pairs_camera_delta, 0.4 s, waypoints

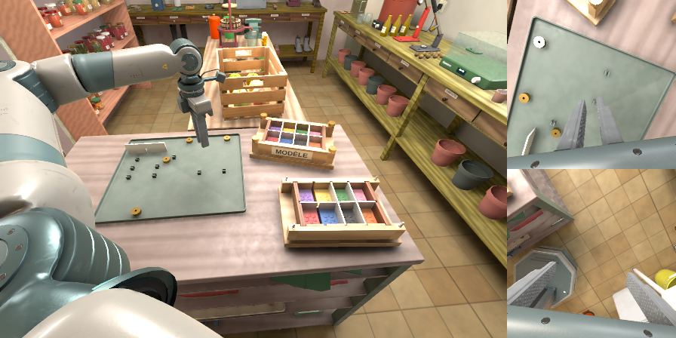R 526 267 290, 0 71 70, 83 40 -40, 128. L -166 -92 734, 1 71 70, 56 58 -59, 20. Base. Head 34 45. Camera 1426, 0 -71 -71

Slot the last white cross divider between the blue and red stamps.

R: position x=+0 y=+0 z=+0 | L: position x=-156 y=-43 z=+44 rotation rx=+0.4 ry=+13.4 rz=+13.6 | base forward=+0 left=+0 turn_left=+0.0
